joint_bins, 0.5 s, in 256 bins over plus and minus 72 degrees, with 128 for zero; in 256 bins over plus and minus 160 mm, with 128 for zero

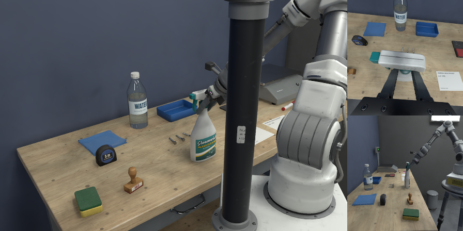R joints 30 35 62 131 57 -15 91, 454 240 197, 46 45 -77, 70 -71 0, 33. Torso joints 420. Camera -586 169 654, 90 15 -42, 16 -99 -3

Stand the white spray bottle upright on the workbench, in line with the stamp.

128 127 128 128 128 128 128 139 128
